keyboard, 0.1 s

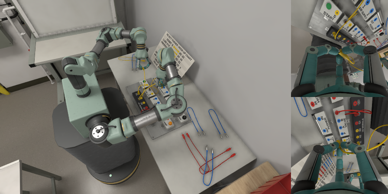R 110 791 653, 0 100 0, -94 0 34, 6, tips 0 -10 147, 10 6 147, -10 6 147. L -22 821 820, 4 92 -39, 100 -1 8, 10, tips 0 16 132, 10 -5 131, -10 -6 131. Base. Camera 1044, 0 82 57, 100 0 0

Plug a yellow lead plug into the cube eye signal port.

R> x2 L> f1 x10 B -1 2 2.4
